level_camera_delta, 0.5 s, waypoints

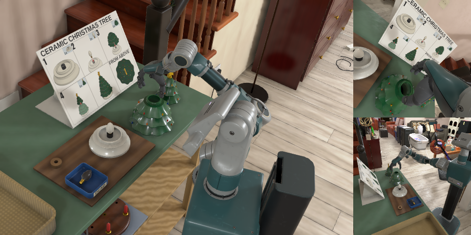R 14 916 1205, 0 100 1, -81 -1 59, 72, tips 14 3 124, 24 90 125, 6 90 125, -10 40 66, -21 39 59. Camera 1075, 7 65 76, 99 -11 0

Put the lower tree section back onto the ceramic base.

R506499506500493500502t501499500i500503500m500501500r500500499l499500500
